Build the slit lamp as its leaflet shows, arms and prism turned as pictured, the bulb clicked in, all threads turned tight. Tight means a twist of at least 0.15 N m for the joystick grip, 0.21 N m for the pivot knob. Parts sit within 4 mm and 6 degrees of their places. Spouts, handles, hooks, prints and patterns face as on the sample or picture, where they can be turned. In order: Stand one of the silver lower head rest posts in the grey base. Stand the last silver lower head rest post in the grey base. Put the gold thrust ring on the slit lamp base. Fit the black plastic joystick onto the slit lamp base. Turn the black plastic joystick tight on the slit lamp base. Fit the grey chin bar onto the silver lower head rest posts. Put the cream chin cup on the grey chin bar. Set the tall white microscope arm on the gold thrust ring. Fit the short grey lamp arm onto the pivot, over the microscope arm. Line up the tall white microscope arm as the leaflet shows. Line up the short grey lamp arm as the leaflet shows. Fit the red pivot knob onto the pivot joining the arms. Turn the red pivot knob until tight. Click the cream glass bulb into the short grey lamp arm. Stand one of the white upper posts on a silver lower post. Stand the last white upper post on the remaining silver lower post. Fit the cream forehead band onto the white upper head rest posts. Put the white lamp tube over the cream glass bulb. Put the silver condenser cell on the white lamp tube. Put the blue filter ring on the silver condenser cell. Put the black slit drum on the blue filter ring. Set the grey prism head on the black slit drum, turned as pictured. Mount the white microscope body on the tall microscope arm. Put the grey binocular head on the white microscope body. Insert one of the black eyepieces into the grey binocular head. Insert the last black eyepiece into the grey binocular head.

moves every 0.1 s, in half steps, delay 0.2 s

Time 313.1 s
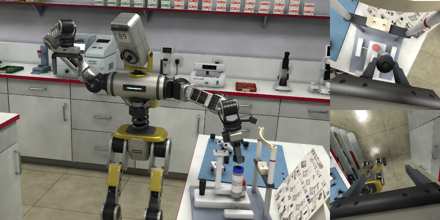C516 R393592703500600500402500518110e363561764 L580652609526597500500500400044e565615679

hold
L502504501
hold
hold
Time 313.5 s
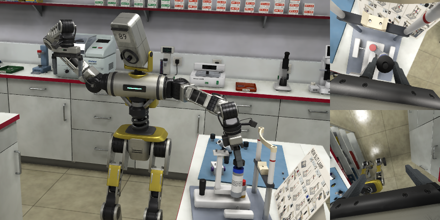C516 R393592703500600500402500518110e363561764 L580654608526597499498500400044e565615679

hold
L500500500
L498504499
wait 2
L500502500
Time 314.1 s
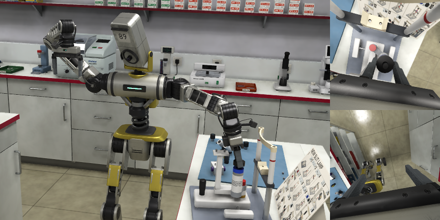C516 R393592703500600500402500518110e363561764 L580655608526597499499500400044e565616679

L500506500
L500508500
L500508500
L500506500
